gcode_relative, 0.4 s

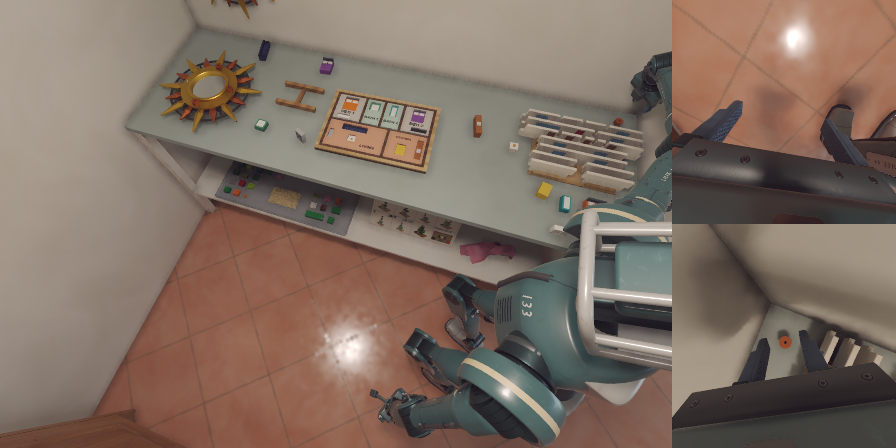R 140 -887 913, -22 -41 -88, -86 51 -2, 42. L 95 375 295, -1 1 -100, 0 -100 -1, 110. Base. Camera 291 376 1796, 31 -26 -91, -72 -69 -5

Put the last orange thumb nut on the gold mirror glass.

M100 (base) -14.1 -6.4 0.0
